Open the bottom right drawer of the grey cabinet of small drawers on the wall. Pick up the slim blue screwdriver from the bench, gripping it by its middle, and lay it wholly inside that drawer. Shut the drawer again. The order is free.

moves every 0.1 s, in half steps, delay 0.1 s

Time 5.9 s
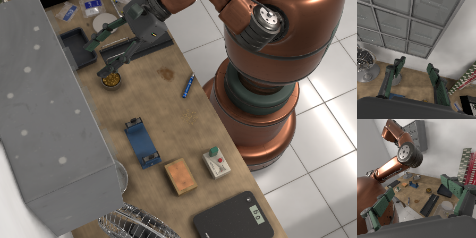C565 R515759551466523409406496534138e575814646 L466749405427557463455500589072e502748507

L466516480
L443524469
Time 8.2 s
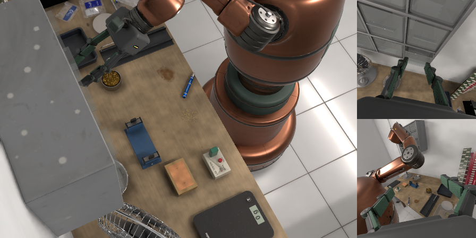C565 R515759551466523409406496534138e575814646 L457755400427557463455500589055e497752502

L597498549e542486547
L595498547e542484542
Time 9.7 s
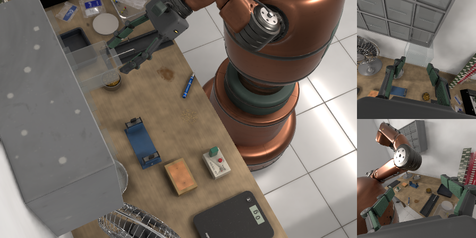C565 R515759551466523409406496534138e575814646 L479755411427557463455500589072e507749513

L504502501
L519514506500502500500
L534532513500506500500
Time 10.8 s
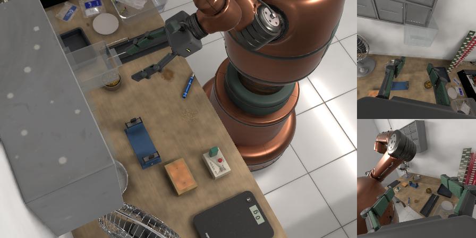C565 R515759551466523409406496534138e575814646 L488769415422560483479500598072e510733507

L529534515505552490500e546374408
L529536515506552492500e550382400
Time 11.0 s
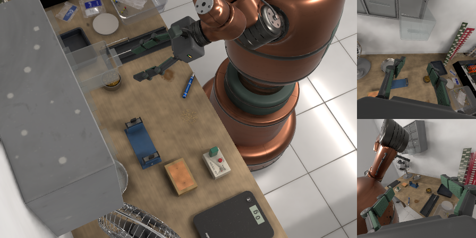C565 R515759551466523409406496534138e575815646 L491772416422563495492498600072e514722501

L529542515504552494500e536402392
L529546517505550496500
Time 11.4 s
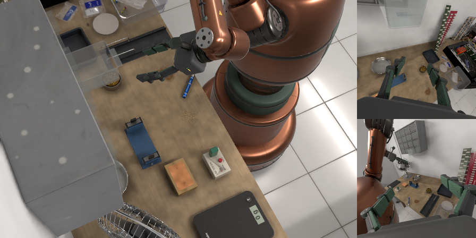C565 R516759551466523409406496534138e575815646 L495778418427565518521495598072e520705484

L526560520503552503500
L527564522501552504500
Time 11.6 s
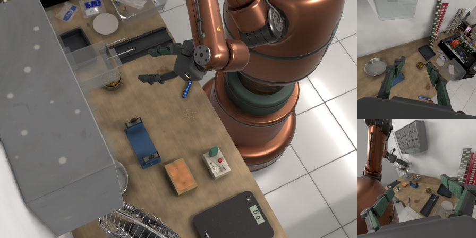C565 R515759551466523409406496534138e575815646 L497783420430565529534494594072e519702475

L525568523500552506500
L526572527500552506500
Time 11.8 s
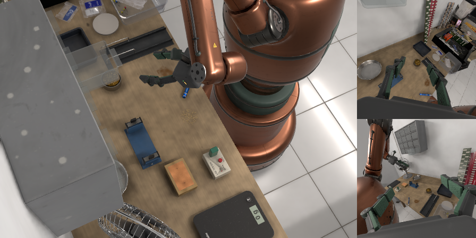C565 R515759551466523409406496534138e575815646 L499788422434564539547494588072e518701466

L525576529500550506500
L525580534498550505500e475518417
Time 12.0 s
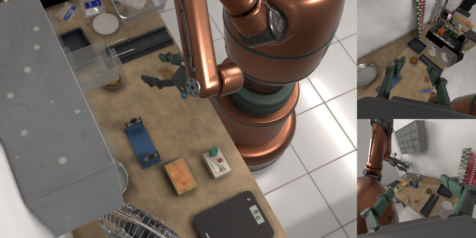C565 R515759551466523409406496534138e575814646 L501793424439563548559495580072e516701457

L526580538498550505500
L525582542495552504500
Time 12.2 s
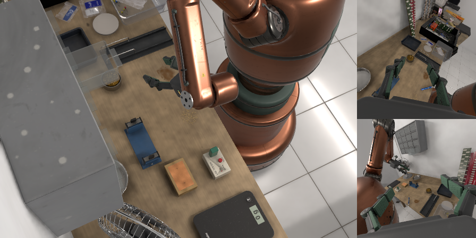C565 R515759551466523409406496534138e575814646 L503800426445562556570496572072e514702450

L527582546494552502500
L527582548496552499500
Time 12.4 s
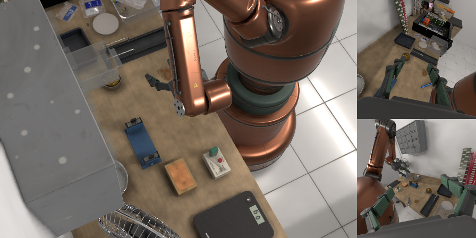C565 R515759551466523409406496534138e575814646 L505806429453562563579498561072e512704444

L529582551496550499500e452550489
L532580555497550497500e446558502
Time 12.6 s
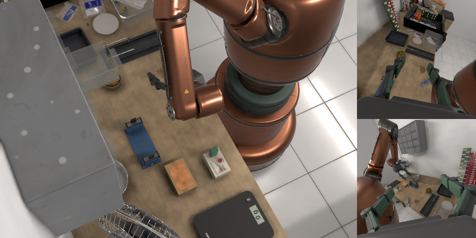C565 R515759551466523409406496534138e575814646 L507813433462562568587499549072e509707442

L536580553499550496500
L537578551499552496500
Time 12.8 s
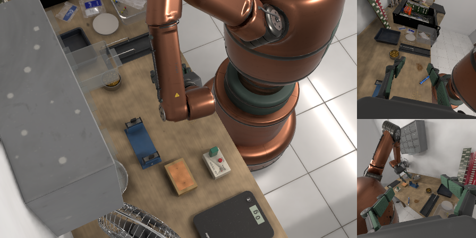C565 R515759551466523409406496534138e575814646 L509819437472563573593499537072e505712441

L542578547501552496500
L544580542503552497500
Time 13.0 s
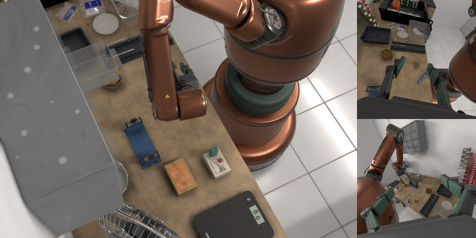C565 R515759551466523409406496534138e575814646 L512826442483563576597498523072e500716441

L547582532504550499500
L551582525504550501500
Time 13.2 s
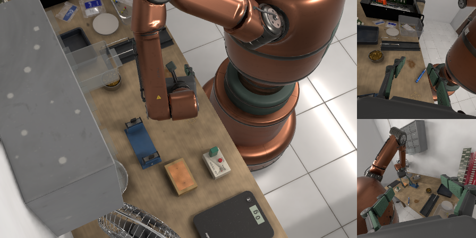C565 R515759551466523409406496534138e575814646 L516834446498563578600497505072e494724441

L553582518503550503500e432616547
L551580514503550503500e419662602
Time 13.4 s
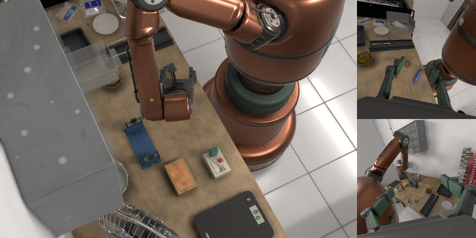C565 R515759551466523409406496534138e575814646 L519839447505562579600497495072e493727441

L545570514503544503500e425676626
L534556513503534503500e450652613
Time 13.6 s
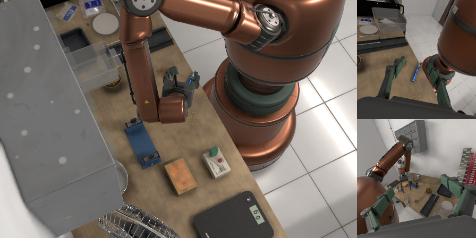C565 R516759551466523409406496534138e575814646 L523845448516561578598499481072e486738446

L524534509503522501500e476596572
Le491550535
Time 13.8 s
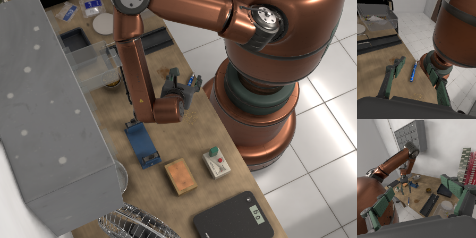C565 R515759551466523409406496534138e575814646 L527851450525560576595500469072e480755459

hold
hold
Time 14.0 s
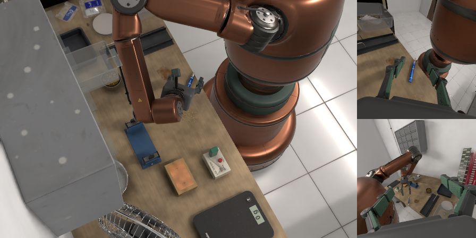C565 R515759551466523409406496534138e575814646 L528852450527560575594500466072e480757460

hold
L500500500
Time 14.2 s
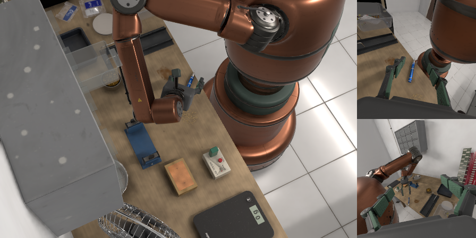C565 R515759551466523409406496534138e575814646 L528852450528560575594500466072e480757461

L500502500500500500468
L502518506e495538521
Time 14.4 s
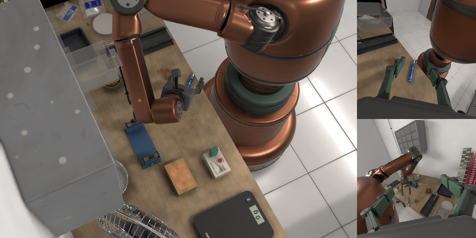C565 R515759551466523409406496534138e575814646 L528852450528560575594500466072e480757461

L503536514e493576541
L506562523e494624568
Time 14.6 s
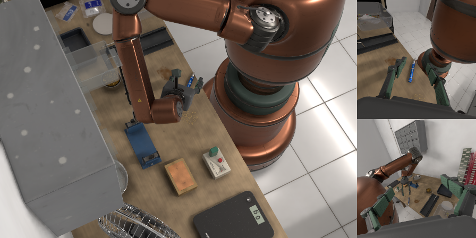C565 R516759551466523409406496534138e575814646 L528854451527560575594500466062e480758461

L507580532e504648577
L509584531e511646573
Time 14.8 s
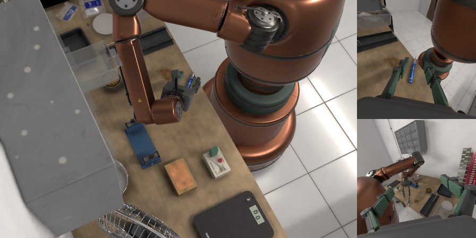C565 R515759551466523409406496534138e575814646 L528858452528560575594499466044e479767466

L509578526501498502500e516626558
L508564518e516598541
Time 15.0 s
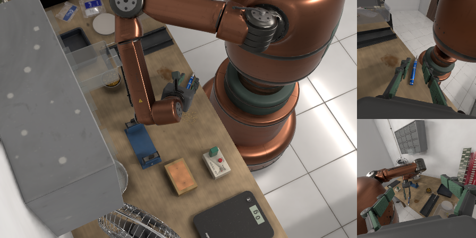C565 R515759551466523409406496534138e575814646 L529865455528560575594499465040e480779473

L507550513e516572526
L505532507e510544516
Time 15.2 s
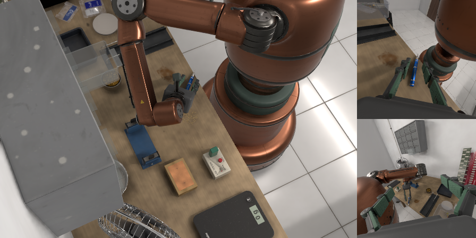C565 R515759551466523409406496534138e575814646 L529870457527560575594500466040e481788476

hold
hold
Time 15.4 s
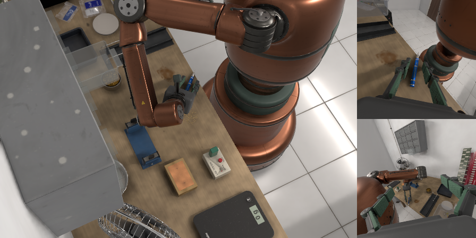C565 R515759551466523409406496534138e575814646 L530873457527560575594500466040e482792478

hold
hold
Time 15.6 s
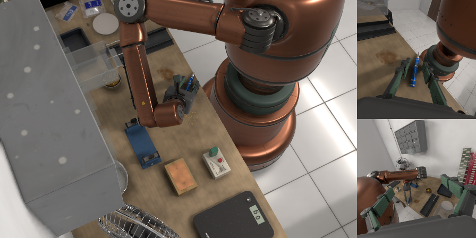C565 R515759551466523409406496534138e575814646 L530873457527560575594500466040e482793478

L500500500500500500460
hold
hold
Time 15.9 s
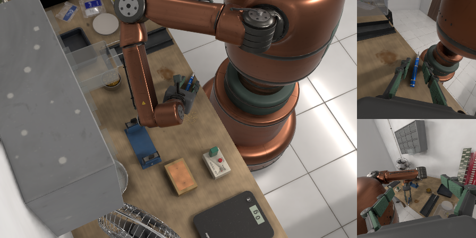C565 R515759551466523409406496534138e575814646 L530874457527560575594500466035e482793478

hold
hold
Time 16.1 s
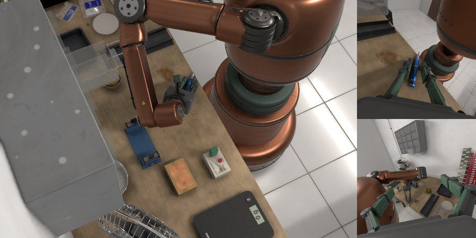C565 R515759551466523409406496534138e575814646 L530874457527560575594500466024e482793478

hold
hold
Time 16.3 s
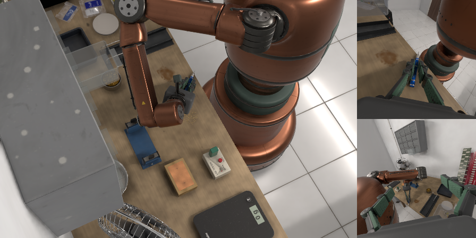C565 R515759551466523409406496534138e575814646 L530874457527560575594500466012e482793478

hold
hold
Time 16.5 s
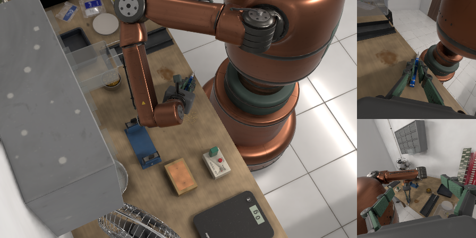C565 R515759551466523409406496534138e575814646 L530874457527560575594500466012e482793478

hold
L500494500
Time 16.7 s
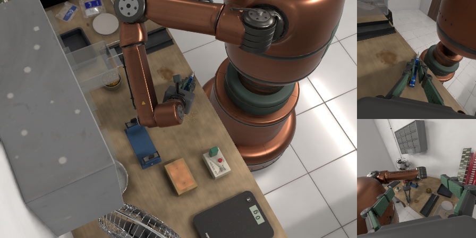C565 R515759551466523409406496534138e575814646 L530874457527560575594500466011e482793478

L497472499
L493442498
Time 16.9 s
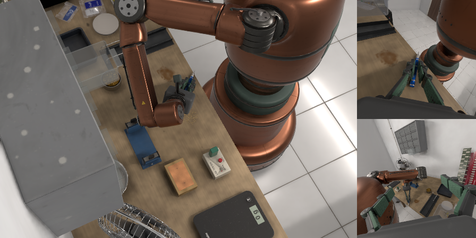C565 R515759551466523409406496534138e575815646 L530873457527560575594500466011e482793478

L487406498498496501500
L478382497499490503500e496402508
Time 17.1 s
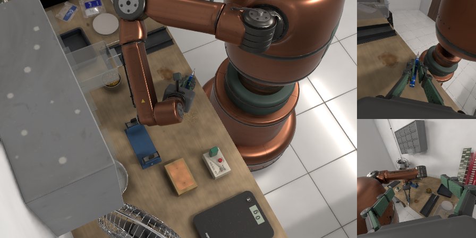C565 R515759551466523409406496534138e575815646 L529868457527560575594500466011e482791479

L468374494499480503500e492368484
L458380489499470503500e494346451
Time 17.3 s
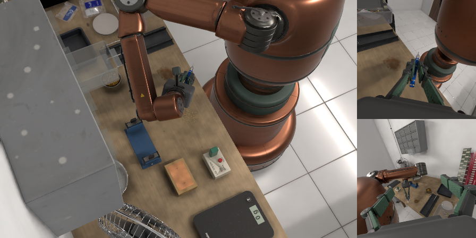C565 R515759551466523409406496534138e575814646 L526856457523562575596501470011e482779480

L452402485499462503500e497348431
L448422480499456503500e503360423
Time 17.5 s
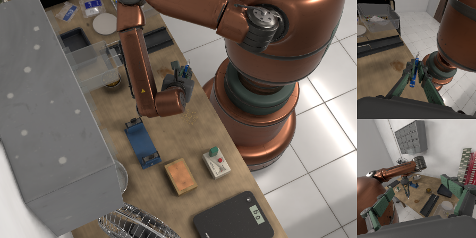C565 R515759551466523409406496534138e575815646 L524850456517562576597501477011e481772478

Re497500499 L446442479498454505500e508376421
L445454475498452505500e513400428
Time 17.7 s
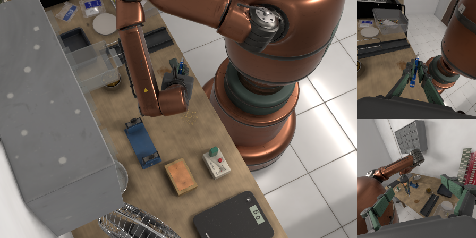C565 R515759551466523409406496534138e575815646 L520844454507563577599502489011e481761472

L443458471498450505500e520398430
L444460467498450505500e524412435
